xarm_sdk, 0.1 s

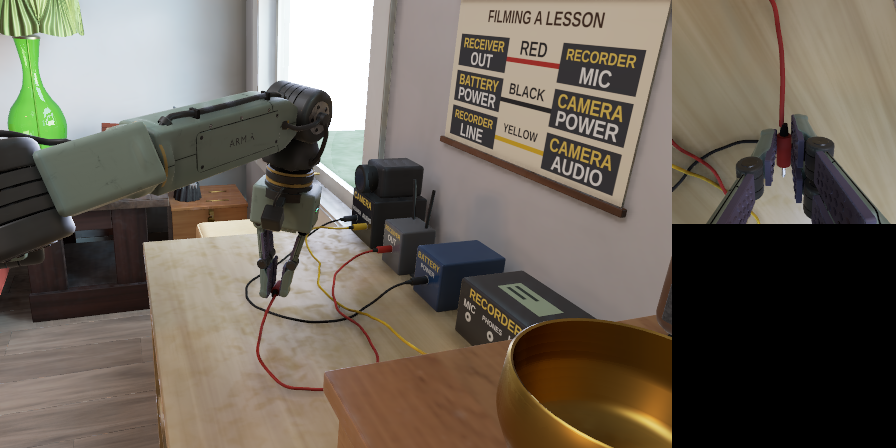R 560 -193 879, -6 7 -100, -76 64 9, 12. Base. Camera 245 -853 1241, 49 80 -35, 86 -51 5
arm.set_servo_cartesian([559.6, -192.9, 879.0, 174.6, 0.9, -130.3])
arm.set_gripper_position(83)
base.move(0.0, 0.0, 0.0)

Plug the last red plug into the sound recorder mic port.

arm.set_servo_cartesian([603.8, -224.1, 880.8, 176.4, 1.1, -143.8])
arm.set_gripper_position(0)
